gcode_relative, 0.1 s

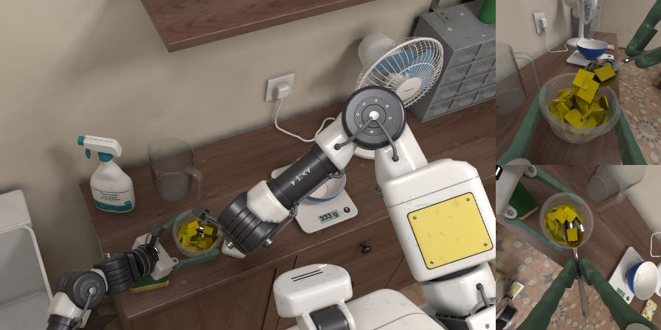R 541 -74 171, 43 -13 -89, 68 -60 42, 6. L 616 -18 90, 27 -89 -37, -96 -25 -12, 107. Camera -59 254 1349, 52 -30 -80, -42 -91 7

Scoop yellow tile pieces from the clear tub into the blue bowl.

T1 G91 G1 X-0.6 Y-1.2 Z-0.6 A0.7 B0.1 C0.0 S0.2
T2 G91 G1 X0.0 Y-0.3 Z0.6 A0.2 B-0.2 C0.0 S103.0
